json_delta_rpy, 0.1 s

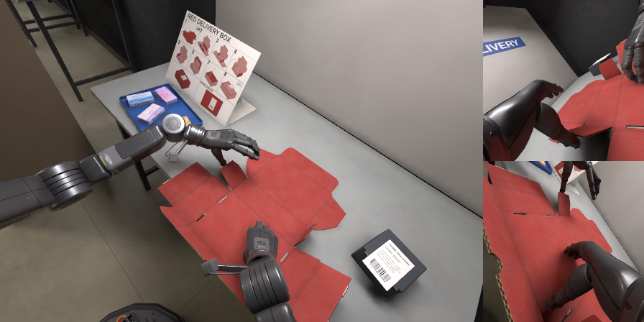R 496 -52 14, 5 0 -100, 79 61 4, 96, tips 15 -14 122, 21 106 124, 4 107 125, -13 107 122, -28 104 102. L 649 154 81, 40 -54 -74, -44 60 -67, 96, tips 14 13 123, 21 -106 124, 4 -106 125, -13 -107 122, -28 -104 102. Base. Camera 295 -118 635, 50 38 -78, 71 -70 11

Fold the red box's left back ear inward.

{"right": {"position": {"x": -0.9, "y": 0.1, "z": 0.0}, "rotation": {"roll": 0.3, "pitch": 0.2, "yaw": 0.0}, "grip": 0.93}, "left": {"position": {"x": 2.2, "y": -10.9, "z": 4.7}, "rotation": {"roll": 1.6, "pitch": 1.5, "yaw": 1.7}}}
